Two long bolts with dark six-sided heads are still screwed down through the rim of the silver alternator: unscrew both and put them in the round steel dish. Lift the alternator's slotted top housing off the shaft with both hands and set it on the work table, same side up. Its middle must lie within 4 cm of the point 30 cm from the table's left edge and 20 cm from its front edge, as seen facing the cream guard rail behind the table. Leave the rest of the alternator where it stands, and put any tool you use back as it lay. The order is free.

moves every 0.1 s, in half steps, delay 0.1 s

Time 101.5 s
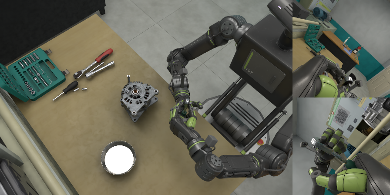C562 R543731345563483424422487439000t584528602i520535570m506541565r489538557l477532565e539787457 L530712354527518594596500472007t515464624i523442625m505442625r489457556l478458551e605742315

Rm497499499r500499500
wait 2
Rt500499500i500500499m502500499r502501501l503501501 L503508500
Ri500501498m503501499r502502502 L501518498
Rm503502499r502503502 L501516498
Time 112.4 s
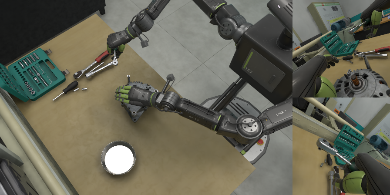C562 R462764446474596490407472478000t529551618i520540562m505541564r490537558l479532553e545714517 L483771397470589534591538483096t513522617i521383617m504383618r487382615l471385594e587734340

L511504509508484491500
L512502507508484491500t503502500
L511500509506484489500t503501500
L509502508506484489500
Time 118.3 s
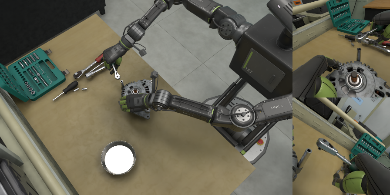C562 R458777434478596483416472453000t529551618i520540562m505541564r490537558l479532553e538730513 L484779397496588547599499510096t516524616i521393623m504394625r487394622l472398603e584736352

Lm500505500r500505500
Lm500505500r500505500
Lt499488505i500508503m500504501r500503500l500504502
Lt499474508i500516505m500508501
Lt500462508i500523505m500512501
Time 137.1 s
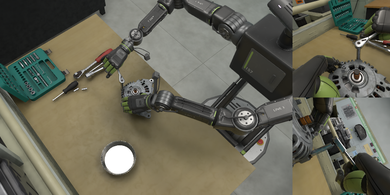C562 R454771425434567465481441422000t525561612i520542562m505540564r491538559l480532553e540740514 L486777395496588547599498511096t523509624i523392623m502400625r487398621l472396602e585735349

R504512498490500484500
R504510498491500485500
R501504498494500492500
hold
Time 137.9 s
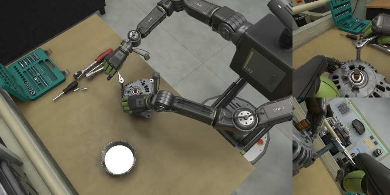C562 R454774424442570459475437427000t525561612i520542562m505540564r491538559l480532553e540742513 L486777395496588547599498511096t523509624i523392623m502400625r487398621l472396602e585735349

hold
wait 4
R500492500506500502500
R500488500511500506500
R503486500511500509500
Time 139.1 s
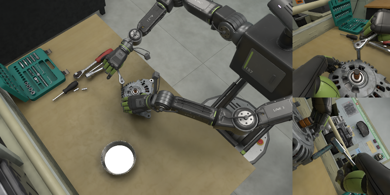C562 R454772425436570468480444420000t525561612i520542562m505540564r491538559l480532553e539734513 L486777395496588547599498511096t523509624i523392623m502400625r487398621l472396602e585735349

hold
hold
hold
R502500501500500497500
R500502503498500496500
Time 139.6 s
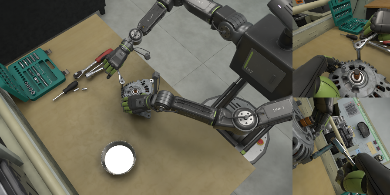C562 R454772425436570468480445419000t525561612i520542562m505540564r491538559l480532553e539733513 L486777395496588547599498511096t523509624i523392623m502400625r487398621l472396602e585735349

R499502502495500496500
R500504503493500496500
R500504503494500495500
R500504503495500496500
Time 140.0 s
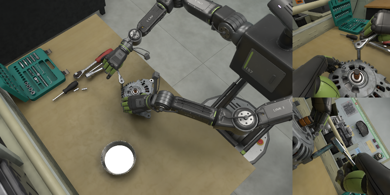C562 R454773425438571466478442422000t525561612i520542562m505540564r491538559l480532553e539737513 L486777395496588547599498511096t523509624i523392623m502400625r487398621l472396602e585735349

R499500502495500496500
R502504501495500496500
R502502501495500496500
R502504501495500496500
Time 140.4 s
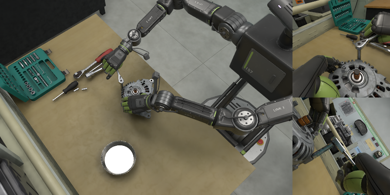C562 R453774425440571463476440424000t525561612i520542562m505540564r491538559l480532553e540739513 L486777395496588547599498511096t523509624i523392623m502400625r487398621l472396602e585735349

R503506500494500495500
R504506498494500495500
R504506498494500495500
hold
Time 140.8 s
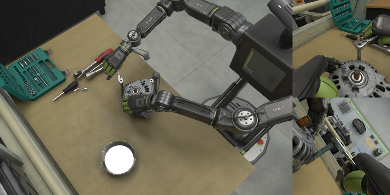C562 R454776425442571460474437427000t525561612i520542562m505540564r491538559l480532553e540742513 L486777395496588547599498511096t523509624i523392623m502400625r487398621l472396602e585735349

R501500498498500499500
hold
hold
R503498500
hold
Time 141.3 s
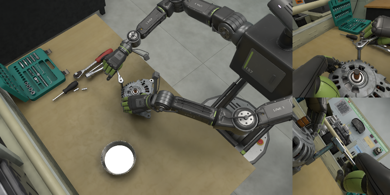C562 R453776425443571459473437428000t525561612i520542562m505540564r491538559l480532553e540743513 L486777395496588547599498511096t523508624i523392623m502400625r487398621l472396602e585735349

hold
R503498500499500502500
R503496500497500503500
R503496500498500506500
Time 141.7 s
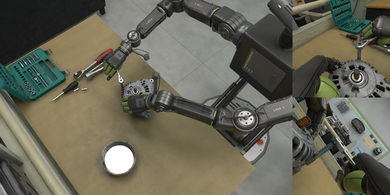C562 R454776425442570458474436428000t525561612i520542562m505540564r491538559l480532553e541745513 L486777395496588547599498511096t523509624i523393623m502400625r487398621l472396602e585735349

R501494498
R501494498499500502500
hold
R502496501
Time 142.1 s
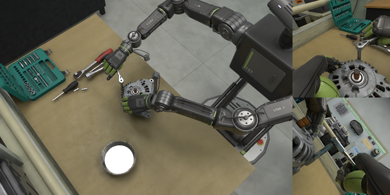C562 R454775425441568457475434429000t525561612i520542562m505540564r491538559l480532553e541747513 L486777395496588547599498511096t523509624i523393623m502400625r487398621l472396602e585735349

hold
hold
hold
hold
hold
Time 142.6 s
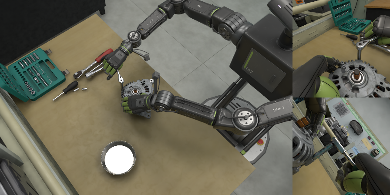C562 R453775425441568457475434429000t525561612i520542562m505540564r491538559l480532553e542746513 L486777395496588547599498511096t523509624i523393623m502400625r487398621l472396602e585735349

R501494498
hold
hold
hold
R506500499497502497500
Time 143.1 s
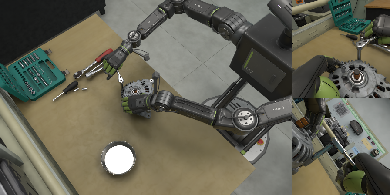C562 R453775425440568457475434429000t525561612i520542562m505540564r491538559l480532553e541746513 L486777395496588547599498511096t523509624i523393623m502400625r487398621l472396602e585735349

R507502501493504496500
R504502501493504496500
hold
R500496500498500499500
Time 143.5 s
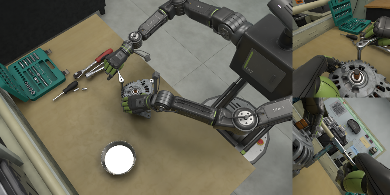C562 R454776425441568456472432432000t525561612i520542562m505540564r491538559l480532553e543749513 L486777395496588547599498511096t523509624i523393623m502400625r487398621l472396602e585735349

R501494498
hold
hold
hold
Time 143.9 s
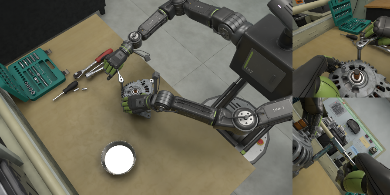C562 R454775425441568455472431433000t525561612i520542562m505540564r491538559l480532553e542749513 L486777395496588547599498511096t523509624i523393623m502400625r487398621l472396602e585735349

R501498498503500497500
R501498498504500495500
R501498498505500494500
R501498498505500494500
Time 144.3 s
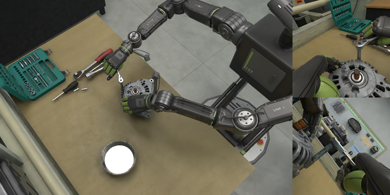C562 R454776425443570457471434431000t525561612i520542562m505540564r491538559l480532553e541745513 L486777395496588547599498511096t523508624i523393623m502400625r487398621l472396602e585735349

R500498500505500494500
R500496500505500494500
hold
R501494498
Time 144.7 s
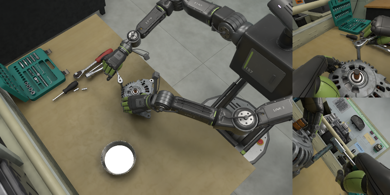C562 R454776425446573459468437429000t525561612i520542562m505540564r491538559l480532553e539740513 L486777395496588547599498511096t523508624i523393623m502400625r487398621l472396602e585735349

R503494500
hold
hold
R501496498
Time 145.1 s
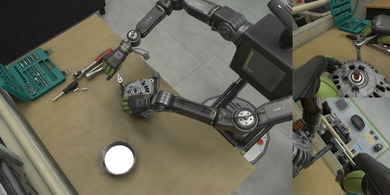C562 R454776425446574459468437429000t525561612i520542562m505540564r491538559l480532553e539739513 L486777395496588547599498511096t523508624i523393623m502400625r487398621l472396602e585735349

hold
hold
R502496501
R502494501
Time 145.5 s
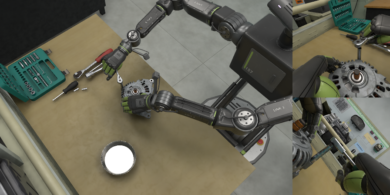C562 R454775425446574459468437429000t525561612i520542562m505540564r491538559l480532553e539739513 L486777395496588547599498511096t523508624i523393623m502400625r487398621l472396602e585735349

R503492500
R503488500
R502482501
R500480503
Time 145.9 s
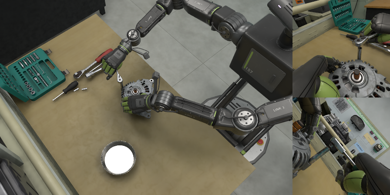C562 R454773425446574459468437429000t525561612i520542562m505540564r491538559l480532553e539737513 L486777395496588547599498511096t523508624i523393623m502400625r487398621l472396602e585735349

R502486501
R503492500
R503496500
hold
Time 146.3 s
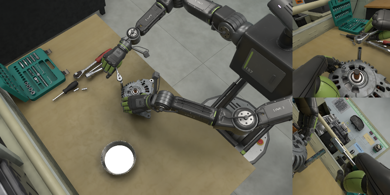C562 R454772425446574459468437429000t525561612i520542562m505540564r491538559l480532553e539736513 L486777395496588547599498511096t523508624i523393623m502400625r487398621l472396602e585735349

R502496501 L503510505t492489501i499505501m502511500
R499484504 L501508508t497496501i500502501m501504501
R498470509 L500508510t500501500i500499499m500499500r500499500l500499499
R498466509 L501506511t500502500i500497498m500497500r500496500l500496497
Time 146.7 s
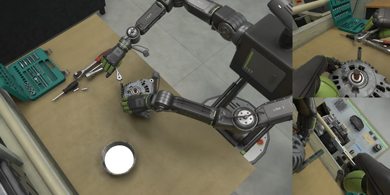C562 R453769426446574459468437429000t525561612i520542562m505540564r491538559l480532553e539734514 L486777395497588547599498511096t523511623i523392623m501400625r487398621l472396602e585735350

R499470507e501480506 Lt500503500i500494497m500494500r500494500
R499470507e502492504 Lt497510495i499483488m501481492r500489495l499485488
R501472508 Lt493516489m503483490r500486491l499487490
R501470508 Lt492514489i499491493m503485490l500492494
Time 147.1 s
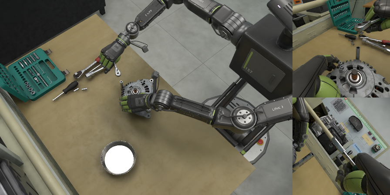C562 R452763427446573459468437429000t525561612i520542562m505540564r491538559l480532553e540731514 L486778397497588547599499510096t520524618i522378613m502383619r487386617l472386595e584735350

R502476507 Lt497506495i499501501m502495496r500492495l500496496
R502476507 Lt499500500m500499500l500498498
R503480505 Lt499498502i500503503
R502486504501502498500 Lm500501501
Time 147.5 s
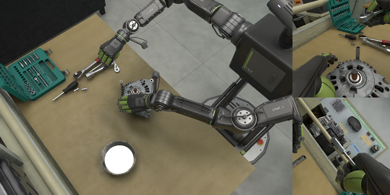C562 R452760428446573459469437429000t525561612i520542562m505540564r491538559l480532553e541731515 L486778396496588547599499510096t516529613i521378614m504378615r487378612l472382591e585735350

Lt499499500
R504494501500500500500
hold
hold
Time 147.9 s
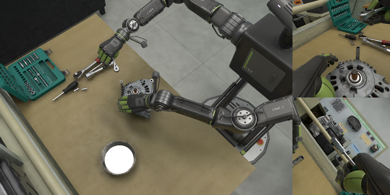C562 R451759429446574459468437429000t525561612i520542562m505540564r491538559l480532553e541731515 L486778396496588547599499510096t515528614i521379615m504378616r487378612l472382591e585735350

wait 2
Lt501500500
R507494501 L504496498
R508494499
hold
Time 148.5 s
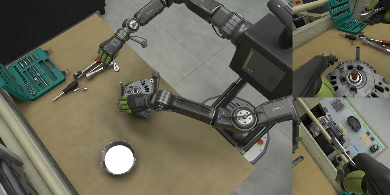C562 R452759429446573459468437429000t525561612i520542562m505540564r491538559l480532553e541731515 L486778396496588547599499510096t515528614i521379615m504378616r487378612l472382591e585735349

hold
hold
R506462499 L507488495
R508434494501498498500 L509474489
R516436477498492496500 L511460480
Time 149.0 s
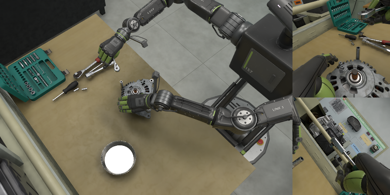C562 R452754428446573459469437429000t525561612i520542562m505540564r491538559l480532553e541730515 L486777396496588547599499510096t515528614i521379615m504378616r487378612l472382591e585734348

R523456456498486493500 L512450476
R528476440496480492500 L510444469503504505500
R533488428495474491500 L509442464507506514500
R535492425496474489500e468472466 L504446460514510521500e521488452
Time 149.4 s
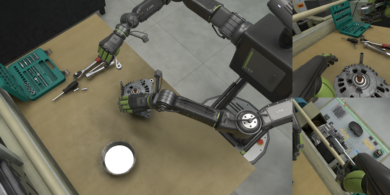C562 R457748418456575451474437427000t525561612i520542562m505540564r491538559l480532553e536723511 L488766390494587548600502509096t515528614i521379615m504378616r487378612l472382591e587731340

R535490425496474489500e468476461 L502454463518514528500e521496452
R535494428494474488500e467472458 L499458463519514531500e521512458
R534490427493474489500e468468453 L502458463519514534500e520522462
R538492428493472489500e470472452 L508458462519516534500e522532466
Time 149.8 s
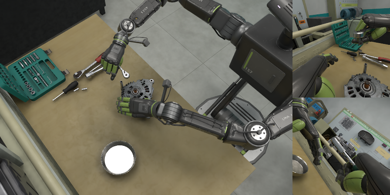C562 R464747402473577442483437425000t525561612i520542562m505540564r491538559l480532553e529717502 L487756382482578560598522501096t515528614i521379615m504378616r487378612l472382591e592732330

R543490432493472489500e471474450 L514458457520516532500e523546472
R547490436494472488500e477476453 L524454455520514532500
R551492438494472488500e476474447 L531452453519514534500
R552492439494470488500e477474443 L535452454519516534500
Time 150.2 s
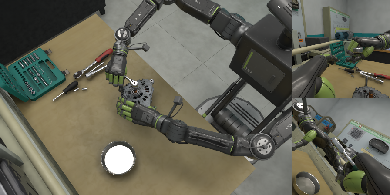C562 R473746387492575435493434425000t525561612i520542562m505540564r491538559l480532553e524711491 L489747374472563572589545495096t515528614i521379615m504378616r487378612l472382591e598742323

R555490439494470488500e478474438 L538454454519516531500
R554492441494470488500e481476435 L542456452519514531500
R554492443494470488500e481476428 L549456452519514531500
R556494447496470486500e486478429 L556458450517514530500
